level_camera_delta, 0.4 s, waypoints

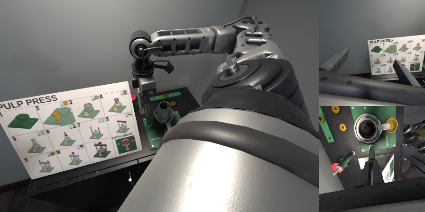R -50 359 370, 0 100 0, 35 0 -94, 7. L -404 131 3, -26 39 88, 94 30 14, 110. Base. Head -57 47. Camera 555, 0 73 68, 100 0 0

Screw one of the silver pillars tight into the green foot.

R500500500500502500524 L500500500 B500500500
